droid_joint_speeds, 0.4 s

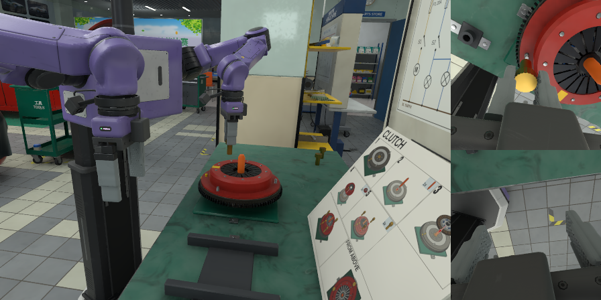R joints 134 71 46 126 -52 -96 48, 410 -280 186, 2 1 -100, 49 -87 0, 94. L joints 124 53 55 138 -57 -85 150, 336 159 159, 0 0 -100, 74 -67 0, 26. Torso joints 762. Base. Camera 823 -564 401, -54 78 -30, 81 58 4

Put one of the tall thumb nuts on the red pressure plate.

[0.00, 0.00, 0.00, 0.00, 0.00, 0.00, 0.00, 0.00, 0.00, -0.01, 0.00, 0.00, 0.00, 0.01, -0.01, 0.83, 0.000, 0.000, 0.000, 0.000]
